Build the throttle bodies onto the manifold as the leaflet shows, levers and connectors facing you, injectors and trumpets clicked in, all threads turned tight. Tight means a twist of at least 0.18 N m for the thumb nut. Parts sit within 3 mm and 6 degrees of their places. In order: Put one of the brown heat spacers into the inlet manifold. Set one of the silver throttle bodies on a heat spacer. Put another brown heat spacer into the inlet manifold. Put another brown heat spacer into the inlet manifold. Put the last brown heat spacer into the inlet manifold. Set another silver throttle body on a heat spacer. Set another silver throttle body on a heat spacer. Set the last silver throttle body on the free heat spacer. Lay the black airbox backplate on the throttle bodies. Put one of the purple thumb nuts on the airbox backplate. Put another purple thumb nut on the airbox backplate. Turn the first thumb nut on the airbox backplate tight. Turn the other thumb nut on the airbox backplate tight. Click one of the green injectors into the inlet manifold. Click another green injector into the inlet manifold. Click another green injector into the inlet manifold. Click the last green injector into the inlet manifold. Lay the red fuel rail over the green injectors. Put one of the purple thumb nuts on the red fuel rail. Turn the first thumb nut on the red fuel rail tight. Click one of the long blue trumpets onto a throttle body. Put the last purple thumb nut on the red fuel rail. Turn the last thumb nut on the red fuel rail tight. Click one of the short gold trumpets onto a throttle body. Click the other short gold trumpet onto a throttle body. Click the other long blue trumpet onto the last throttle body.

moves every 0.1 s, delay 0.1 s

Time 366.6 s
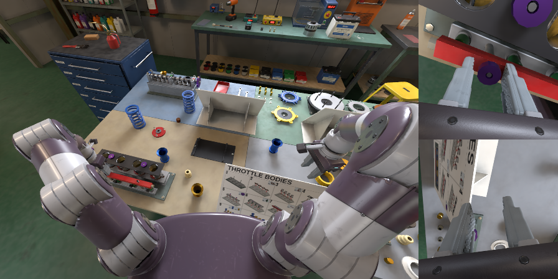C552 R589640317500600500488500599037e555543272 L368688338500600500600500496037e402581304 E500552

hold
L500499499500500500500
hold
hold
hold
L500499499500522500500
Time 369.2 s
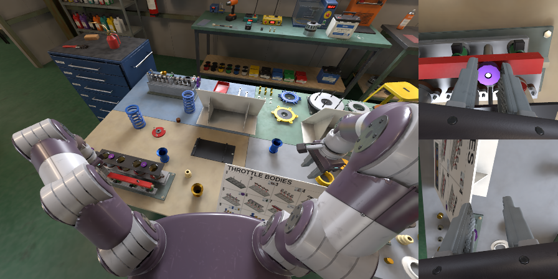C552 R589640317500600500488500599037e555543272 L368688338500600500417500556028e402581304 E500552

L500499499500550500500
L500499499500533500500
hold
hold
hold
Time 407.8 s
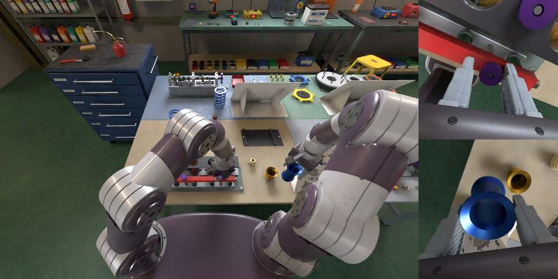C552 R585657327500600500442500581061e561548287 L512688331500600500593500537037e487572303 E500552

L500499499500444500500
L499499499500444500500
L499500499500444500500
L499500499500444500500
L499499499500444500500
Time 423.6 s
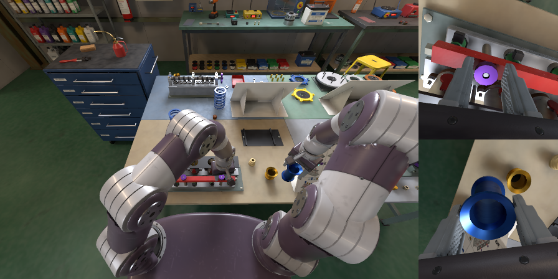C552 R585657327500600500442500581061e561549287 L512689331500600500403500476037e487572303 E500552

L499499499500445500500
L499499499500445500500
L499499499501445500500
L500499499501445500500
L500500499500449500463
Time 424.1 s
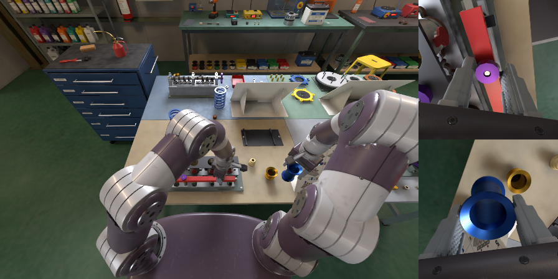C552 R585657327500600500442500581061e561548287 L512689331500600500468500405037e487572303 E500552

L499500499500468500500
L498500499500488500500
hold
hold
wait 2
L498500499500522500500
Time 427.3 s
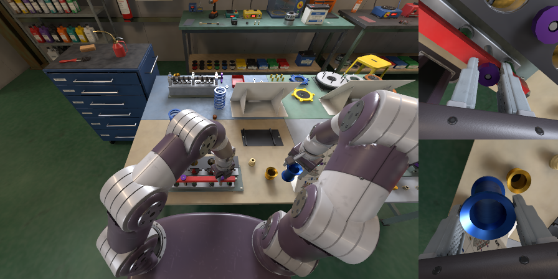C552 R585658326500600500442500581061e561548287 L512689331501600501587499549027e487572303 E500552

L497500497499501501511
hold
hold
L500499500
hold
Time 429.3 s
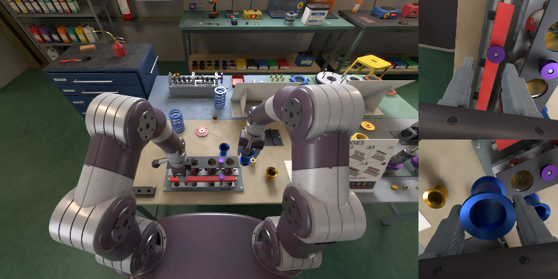C552 R536656347501600500402501519061e542550296 L465676328502600500489500599038e459556297 E500552

R464508514500484502500 L438499495499455502500
R481515508501491502500 L437500495500455502500
R493512502501496501500 L440500495500457502500
R498504499 L446499495500461502500
L459499495500470502500
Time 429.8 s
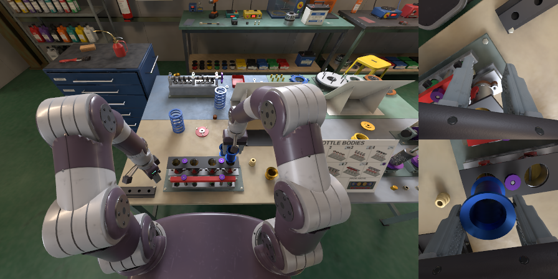C552 R523661352500600500400500498061e534555303 L431676326501600500418501557038e439556296 E500552

L472499497500480501500
L486499499500490501500
hold
L500499499
hold
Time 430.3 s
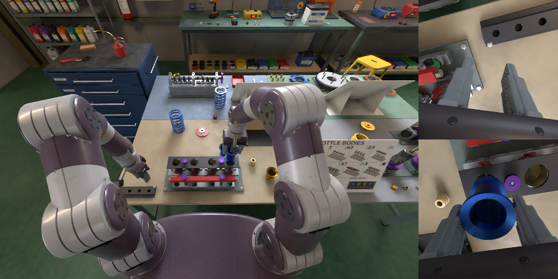C552 R523661352500600500400500498061e534555303 L423676325501600500409501540038e435556295 E500552

hold
hold
R501499499 L501499499
R502499499 L502499499
hold
hold
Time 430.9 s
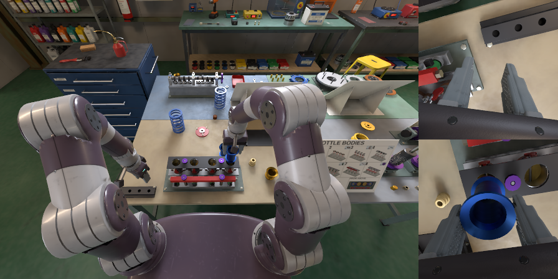C552 R523661352500600500400500498061e535555303 L424676325500600500409500541038e435556295 E500552

hold
R501506499
R502512499499500500500
R502513499
R501510500
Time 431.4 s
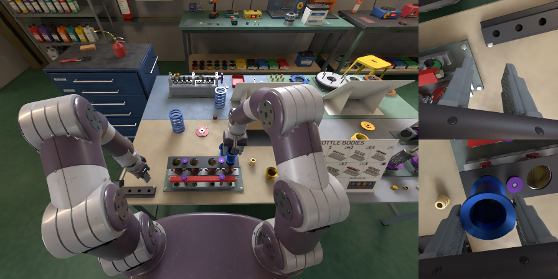C552 R524663352500600500400500498061e534557305 L424676325500600500409500541038e435556295 E500552

R501508499
R500508498
R500509498
R501509499
R501508499
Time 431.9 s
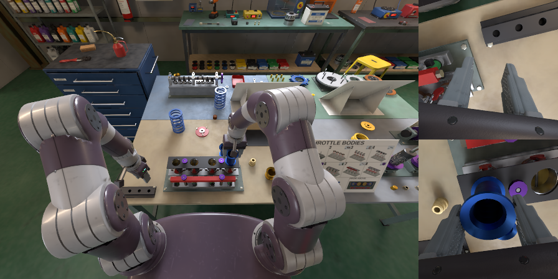C552 R524669352500600499400500498061e534560308 L424676325500600500409500541038e435556295 E500552

R501508499
R501512499 L501500500
R501514498
R501513498
hold
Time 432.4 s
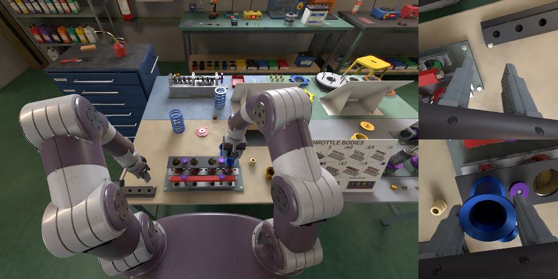C552 R524671353500600500400500499061e534561310 L424676326500600501409500541038e435557297 E500552

hold
hold
R501503498
R501498497
R501497497
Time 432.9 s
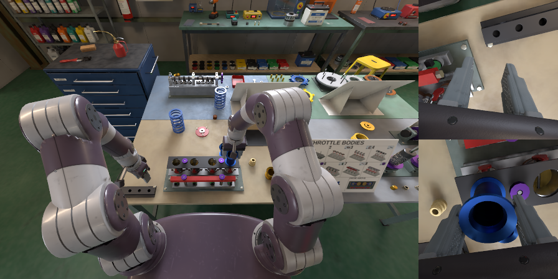C552 R524671352500600500400500499061e534561309 L424676325500600500409500541038e435556296 E500552

hold
hold
hold
R501497497500500500513
hold
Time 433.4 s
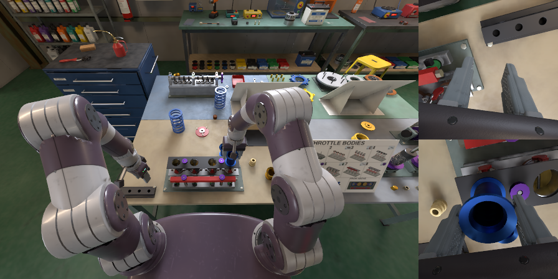C552 R524671351500600499400500499074e534561308 L424676325500600500409500541038e435556295 E500552

hold
hold
hold
hold
hold
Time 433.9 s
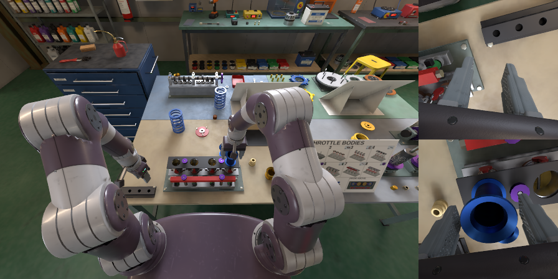C552 R524671351500600499400500499074e534561308 L424676325500600500409500541038e435556295 E500552

hold
R501484499
R505471499500501500510
R522473496500506500500
R540483493500511500500
R554491491500514500500
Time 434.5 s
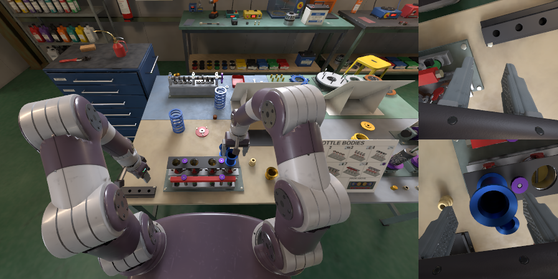C552 R530662351500600500400500504084e539555303 L424676325500600500409500541038e435556295 E500552

R561496489500516500500
R563499489500517499500
R561499489500517499500
R560499489500516499500
R558502489500515499500
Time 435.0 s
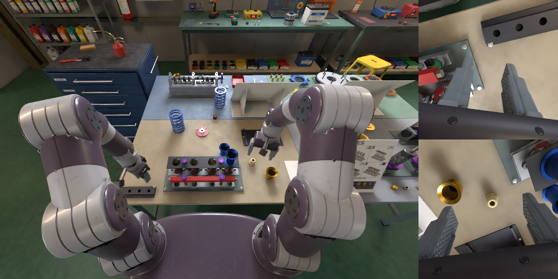C552 R557660346499600500405499530084e551553299 L424676325500600500409500541038e435556295 E500552

R548510491500513499500
R536519493500510498500
R522532495499506498500
R510542497
R503545498500501499500
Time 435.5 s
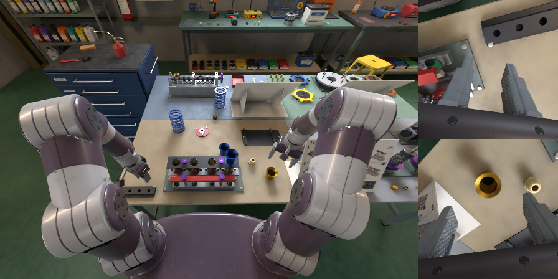C552 R579668343499600500412499548084e563558302 L424676325500600500409500541038e435556296 E500552

R500542499
R500531498
R500520498
R500509499
hold
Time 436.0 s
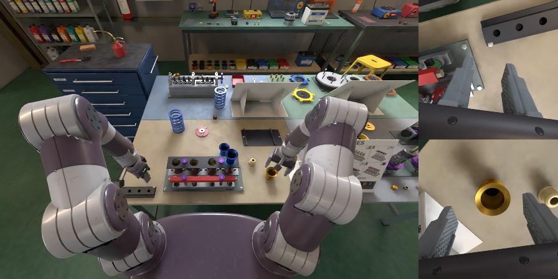C552 R581687343500600499413500549084e567569311 L424676325500600500409500541038e435556295 E500552

hold
hold
hold
R500505502
R501512505
R503520509
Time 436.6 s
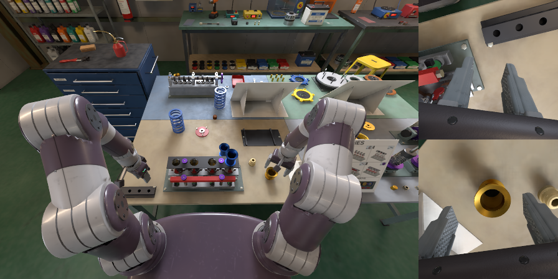C552 R581689343500600500413500549084e567571312 L424676325500600500409500541038e435556296 E500552

R504526510501500500500
R502526507
R501523502
R500520499
R500517499
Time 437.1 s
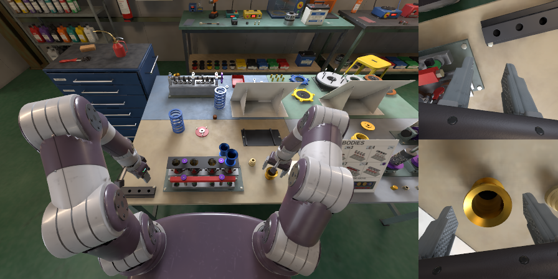C552 R582701347500600500413500549084e570582319 L424676325500600500409500541038e435556295 E500552

R500510499
hold
hold
hold
hold
R500499500500500500460
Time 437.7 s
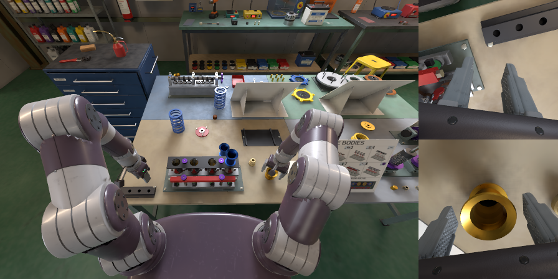C552 R582706347500600500413500549084e571586320 L424676325500600500409500541038e435556295 E500552

R500499500500500500460
R500499499500500500460
R499499499500500500490
R499499499500500500490
R500499499500500500490
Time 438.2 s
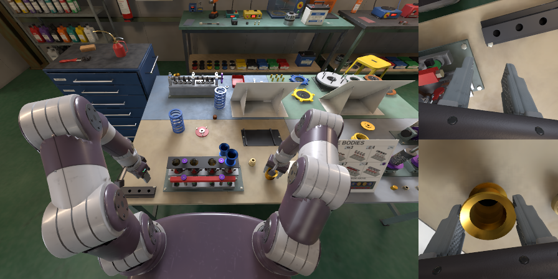C552 R582706347500600500413500549061e570586320 L424676325500600500409500541038e435556295 E500552

hold
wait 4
R500489499
R500477500
R500460500
R499448499
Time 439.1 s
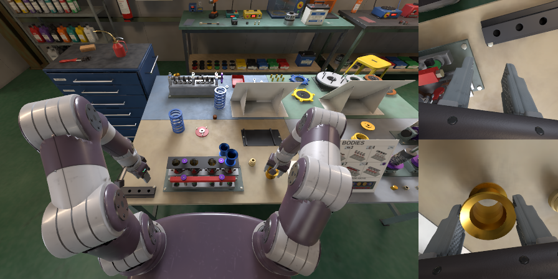C552 R582700347500600500413500549061e569578317 L424676325500600500409500541038e435556295 E500552

R499441499
R500439500
R500439500
R499440500
R494445500499498501500
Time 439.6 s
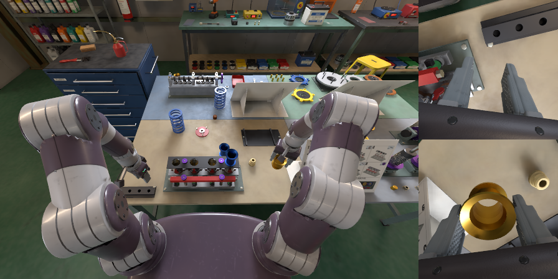C552 R582669347500600501413500549061e563558303 L424676325500600500409500541038e435556295 E500552

R486452500499496501500
R474465501500493500500
R461478502500489500500
R450489503500486500500
R443495503500484501500
